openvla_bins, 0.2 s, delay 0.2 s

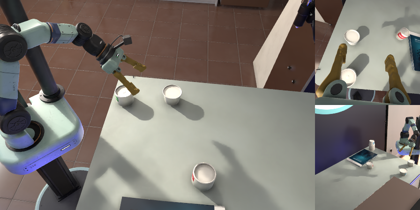R -64 -86 845, 72 54 43, -16 73 -66, 100. Camera 756, 0 -64 -77

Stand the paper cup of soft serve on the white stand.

148 131 149 130 116 116 255
